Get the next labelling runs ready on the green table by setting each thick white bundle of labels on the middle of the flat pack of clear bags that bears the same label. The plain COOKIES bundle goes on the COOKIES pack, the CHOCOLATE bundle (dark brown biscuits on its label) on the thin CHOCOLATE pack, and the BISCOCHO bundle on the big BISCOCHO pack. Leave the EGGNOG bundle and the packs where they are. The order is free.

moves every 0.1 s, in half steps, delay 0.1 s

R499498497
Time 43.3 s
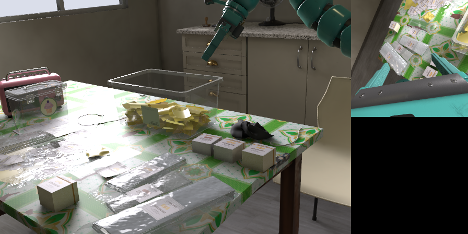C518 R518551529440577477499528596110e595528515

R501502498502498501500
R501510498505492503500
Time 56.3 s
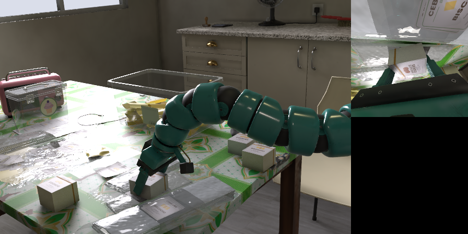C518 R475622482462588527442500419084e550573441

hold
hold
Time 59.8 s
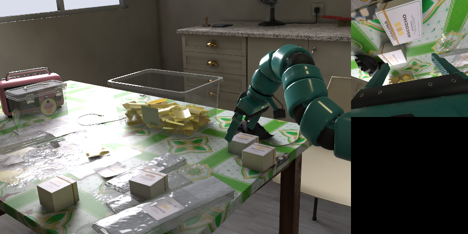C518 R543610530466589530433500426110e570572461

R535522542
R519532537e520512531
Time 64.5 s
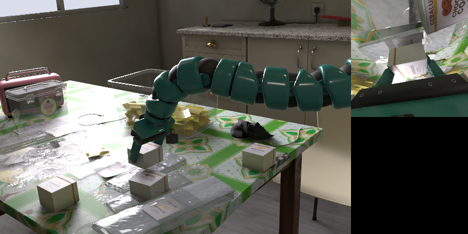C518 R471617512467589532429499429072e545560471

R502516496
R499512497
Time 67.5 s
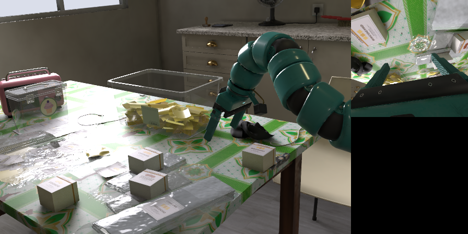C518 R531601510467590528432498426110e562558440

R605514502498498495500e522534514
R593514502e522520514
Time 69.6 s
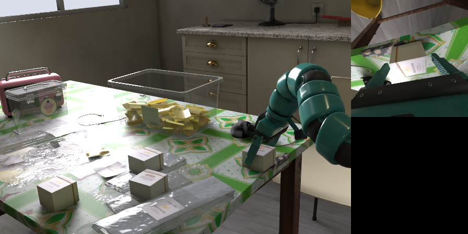C518 R553624516470592526433500425110e573577446

R496512500500500500460
hold
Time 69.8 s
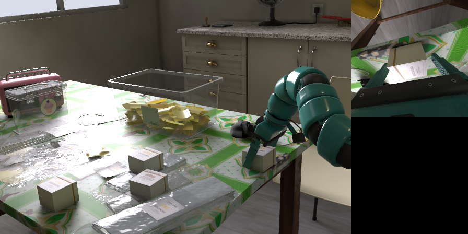C518 R552626516470592526433500425110e574578446

hold
R500496500502500501460
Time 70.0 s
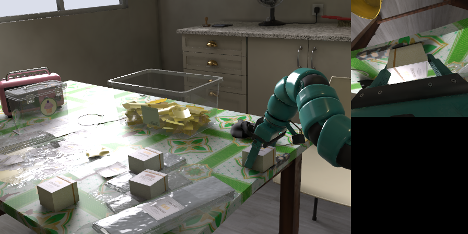C518 R552626516470592526433500425072e574578446

R500498500502500501460
R501498498500500500490
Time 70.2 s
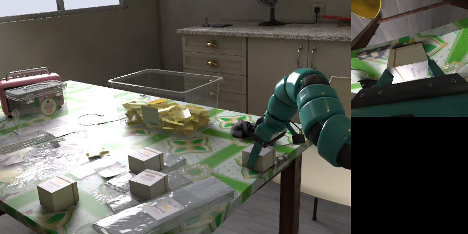C518 R552626517470592526433500425072e574578446

R499498497500500500490
R499498497502500501490
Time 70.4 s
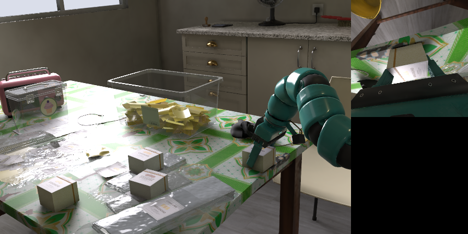C518 R552626517470592526433500425072e574578446

hold
R501498498500500500500
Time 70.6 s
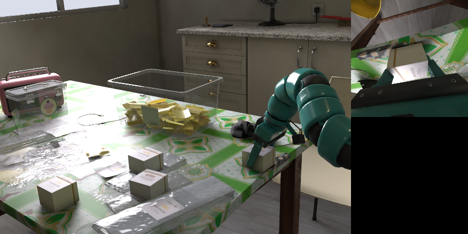C518 R552626517470592527433500425072e574578446

R501488498
R501474498
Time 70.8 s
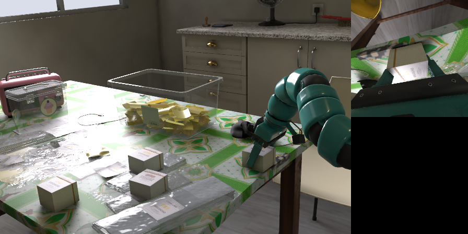C518 R552625517470592526433500425072e574578446

R497452496
R493434492e475454501
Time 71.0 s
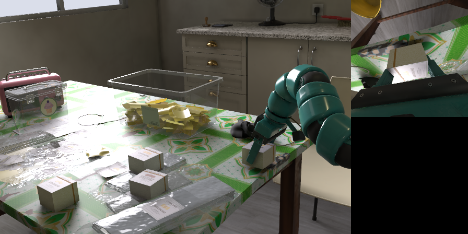C518 R552619516470592527433500426072e573576446

R476428477e465438485
R452430458e462444465
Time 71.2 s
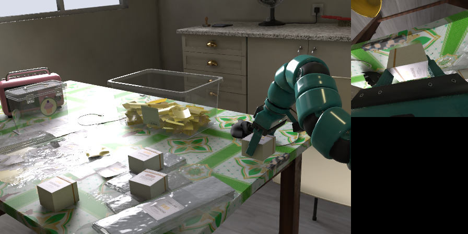C518 R549611514470592527433500426072e569570445

R434444440500502500500e464458448
R422460429e470476440
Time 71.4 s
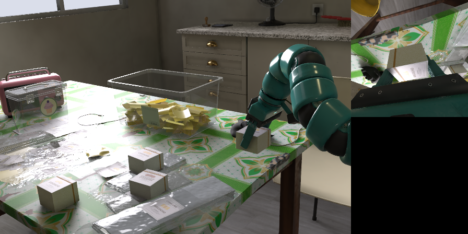C518 R543607509470592527433500426072e565565440

R416474422500502500500e475492438
R416486422500504500500e478496437
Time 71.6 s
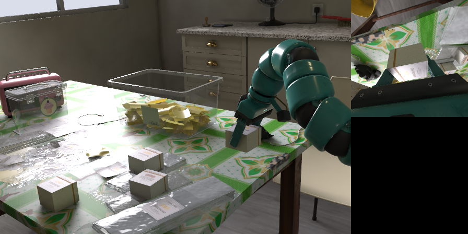C518 R535604501471592527432500427072e562564433

R415490421500504500500
R414492423
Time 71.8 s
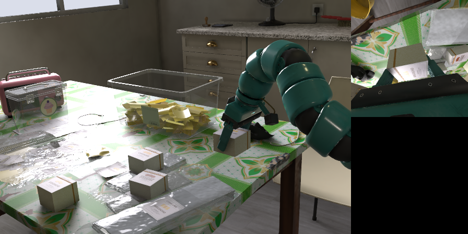C518 R523603491472592528431500428072e561564427

R414496423501502503500
R414496423501504503500
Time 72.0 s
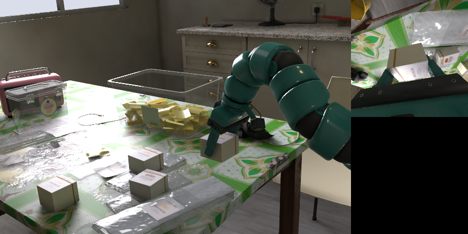C518 R517603485472592528430501429072e559564422

R415498421499504502500
R417502424
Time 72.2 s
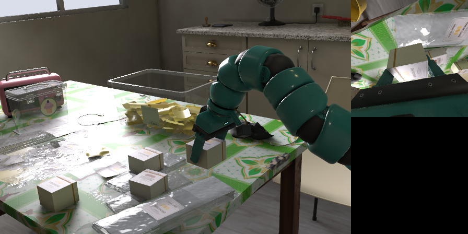C518 R507603477473592529429501430072e557563418

R422506429499502502500
R428508434
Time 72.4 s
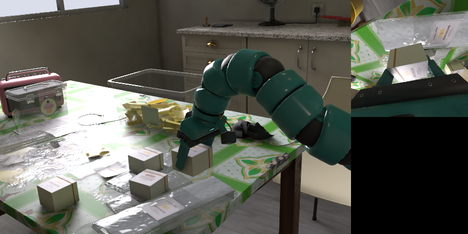C518 R499604470473592529428501430072e555564416

R439508444e480512495
R449510454
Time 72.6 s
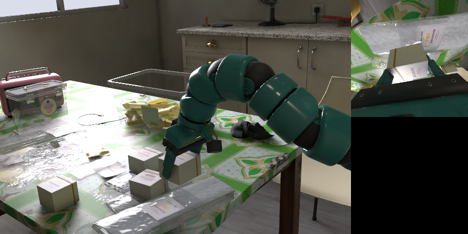C518 R491606462473592529428501431072e553565416

R462512465
R476518477
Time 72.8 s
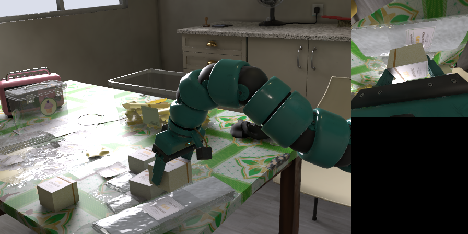C518 R488607460473592529428501431072e551565416

R486514488
R496506495
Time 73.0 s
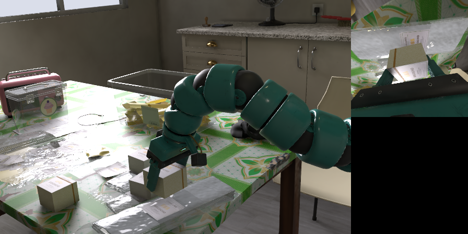C518 R486609458472592529428500431072e551566416

hold
hold
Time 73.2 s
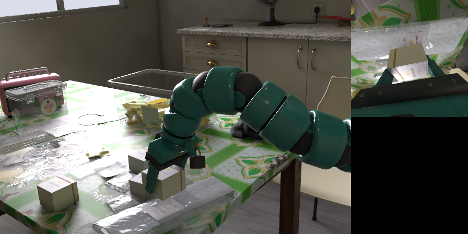C518 R486609458472592529428500431072e551566416

hold
hold
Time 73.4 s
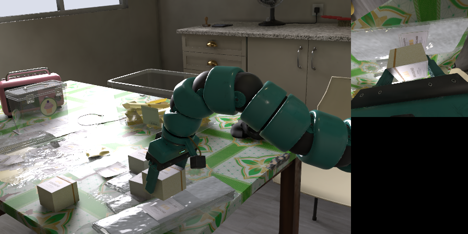C518 R486609458472592529428500431072e551566416

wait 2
R503510499
R504520500
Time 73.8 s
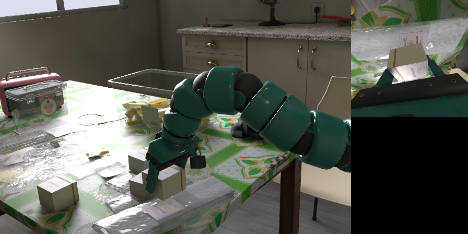C518 R486610458472592529428500431072e551567416

R505524503
R504520502
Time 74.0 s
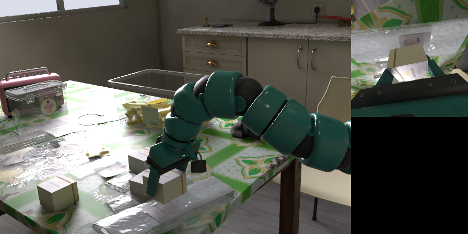C518 R487613459472592529428500431072e552569416

R502518501
R501514498
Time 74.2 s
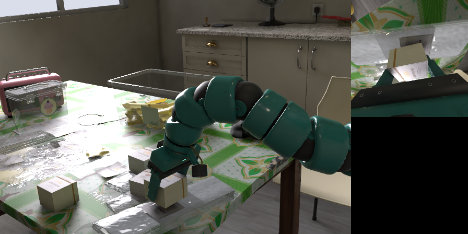C518 R487616459473592529428500431072e552570417

R501510498
R501506498
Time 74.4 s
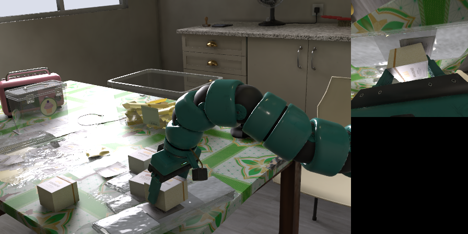C518 R487617459472592529428500431072e553571417

hold
hold
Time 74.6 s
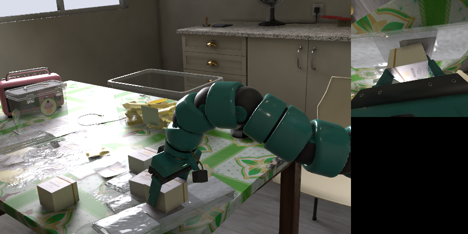C518 R487618459472592528428500431072e553571417

R501500498502500501528
hold
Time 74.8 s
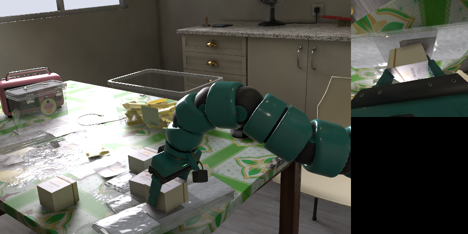C518 R487618459472592529428500431072e553572417

R501500498500500500500
hold
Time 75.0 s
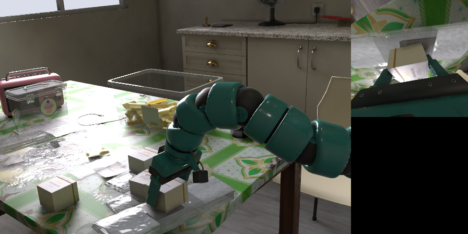C518 R487618459472592529428500431100e553572417

hold
hold
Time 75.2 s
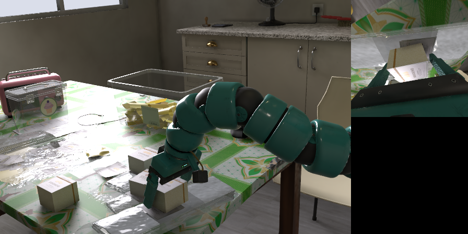C518 R487618459472592528428500431100e553572417

R501496498500500500510
R503484495
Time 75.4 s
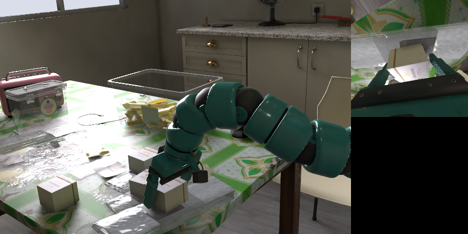C518 R487617459472592528428500431110e553571417

R508468488
R514450485
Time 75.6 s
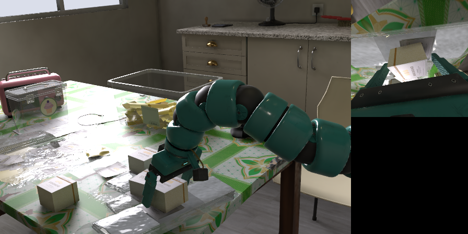C518 R487615458472592528428499430110e553570415

R518438482
R519426480
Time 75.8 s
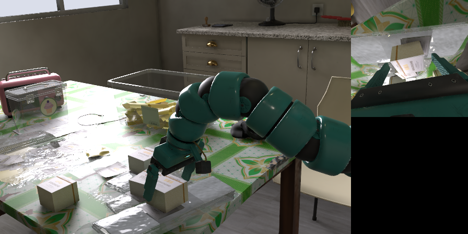C518 R489608456472592528428499430110e553567412

R519422480
R518428482
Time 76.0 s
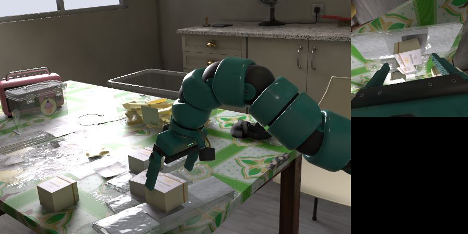C518 R491600454471592528428499430110e553562409

R516438486
R512450490
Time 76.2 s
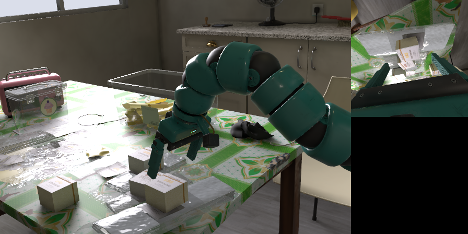C518 R493592452471592528428499430110e552558407

R509464491
R505480494
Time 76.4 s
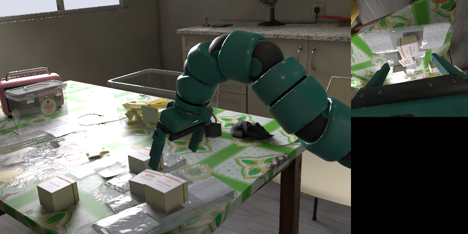C518 R493589452472592528428499430110e552555406

hold
R502498501
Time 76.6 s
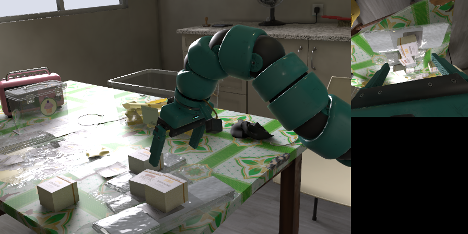C518 R494589452472592528428500430110e551555406

hold
hold
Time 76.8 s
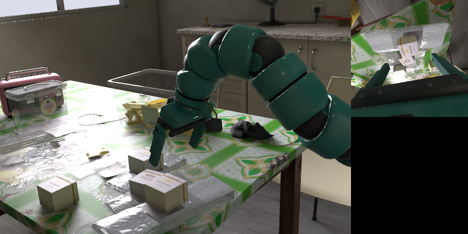C518 R494589452472592528428500431110e551555406

hold
hold
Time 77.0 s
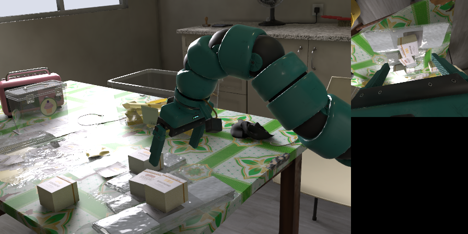C518 R494589452472592528428500431110e551555406

hold
hold
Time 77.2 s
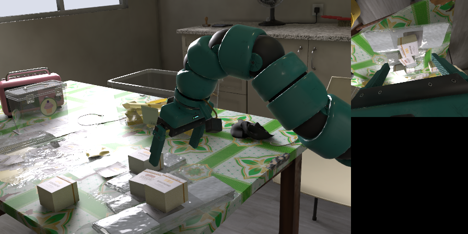C518 R494589452472592528428500431110e551555406

hold
hold
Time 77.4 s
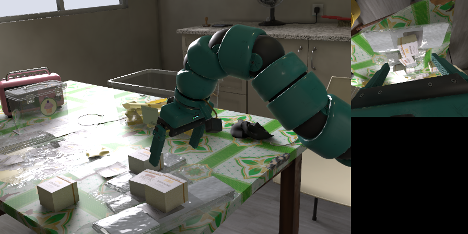C518 R494589452472592528428500431110e551555406

done
